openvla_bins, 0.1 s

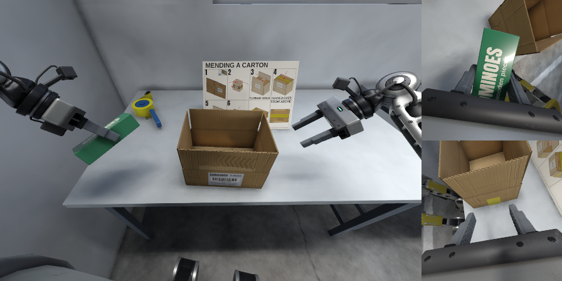R 274 -19 454, -71 47 53, 6 -72 70, 65. L -264 -16 393, 56 44 70, 71 18 -68, 54. Base. Head 10 46. Camera 490, 0 -70 -72

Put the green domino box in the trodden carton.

128 128 128 128 128 128 150 138 126 127 129 134 135 102 128 128 128 128 128
